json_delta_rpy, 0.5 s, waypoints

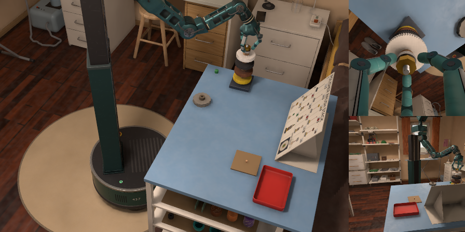R 635 10 249, 0 0 -100, -97 23 0, 44, tips 0 -30 152, 27 15 152, -26 15 152. Base. Camera 2 -1736 1545, 10 70 -70, 99 -14 1

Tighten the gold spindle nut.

{"arm": {"position": {"x": -0.1, "y": 0.3, "z": -4.0}, "rotation": {"roll": 0.1, "pitch": 0.4, "yaw": -29.7}, "grip": 0.10, "thumb": {"thumb_x": 0.0, "thumb_y": 24.2, "thumb_z": -9.9}, "index": {"index_x": -28.4, "index_y": -16.6, "index_z": -14.3}, "middle": {"middle_x": 29.1, "middle_y": -16.9, "middle_z": -14.9}}}
